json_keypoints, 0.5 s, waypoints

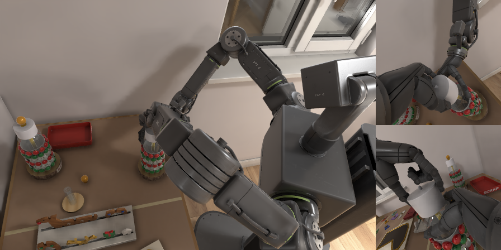R 488 -62 187, -24 91 -34, 97 26 0, 64, tips 12 -1 105, 17 75 105, 3 76 105, -10 77 102, -24 89 84. L 489 -67 243, -1 0 -100, -61 79 0, 36, tips 12 -5 105, 13 -72 106, 5 -37 58, -8 -34 52, -17 -33 47. Base. Camera 322 464 915, 7 -66 -74, -96 -26 14
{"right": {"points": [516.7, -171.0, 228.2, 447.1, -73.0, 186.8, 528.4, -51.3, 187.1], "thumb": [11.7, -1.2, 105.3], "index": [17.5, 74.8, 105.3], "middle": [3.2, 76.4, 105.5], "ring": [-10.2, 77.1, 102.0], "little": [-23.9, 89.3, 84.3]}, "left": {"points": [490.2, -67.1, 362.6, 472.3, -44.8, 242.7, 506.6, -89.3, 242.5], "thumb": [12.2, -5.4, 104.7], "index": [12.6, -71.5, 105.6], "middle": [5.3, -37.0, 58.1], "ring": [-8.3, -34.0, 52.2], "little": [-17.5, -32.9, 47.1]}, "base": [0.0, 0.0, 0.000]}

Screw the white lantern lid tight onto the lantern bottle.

{"right": {"points": [517.7, -169.8, 227.4, 455.1, -69.8, 186.2, 522.1, -51.9, 186.3], "thumb": [12.9, 10.4, 106.7], "index": [16.8, 65.1, 105.4], "middle": [3.4, 72.0, 105.1], "ring": [-11.1, 74.9, 102.2], "little": [-24.1, 89.4, 84.2]}, "left": {"points": [492.1, -64.3, 361.9, 499.2, -45.3, 241.9, 484.1, -83.4, 242.0], "thumb": [13.5, -22.2, 103.7], "index": [13.6, -55.1, 103.6], "middle": [5.3, -37.0, 53.6], "ring": [-8.2, -33.9, 48.4], "little": [-17.7, -34.2, 43.3]}}
